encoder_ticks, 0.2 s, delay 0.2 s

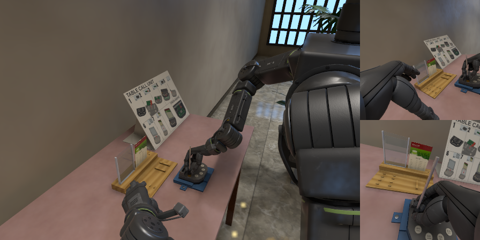R joints 63 41 -119 119 -4 -64 142, 406 -82 64, 12 42 -90, 96 -27 0, 9, tips 11 29 105, 20 51 106, 5 51 105, -8 36 47, -18 35 43. L joints -21 25 15 124 79 -61 -21, 379 196 181, 9 -61 -78, -87 34 -36, 81, tips 13 10 103, 18 -89 104, 3 -89 105, -11 -90 102, -24 -88 86. Torso joints 831. Base. Camera 121 520 630, 43 -77 -47, -88 -48 0
2769,2514,691,3396,2002,1316,3660,9,11,29,105,20,51,106,5,51,105,-8,36,47,-18,35,43,1808,2332,2215,3462,2951,1358,1815,81,13,10,103,18,-89,104,3,-89,105,-11,-90,102,-24,-88,86,831,0,0,2048

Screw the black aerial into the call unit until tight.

2769,2514,690,3395,2002,1317,3660,17,12,24,105,20,55,106,5,54,105,-8,35,50,-18,35,45,1809,2332,2215,3462,2951,1358,1815,81,13,10,103,18,-89,104,3,-89,105,-11,-90,102,-24,-88,86,831,0,0,2048
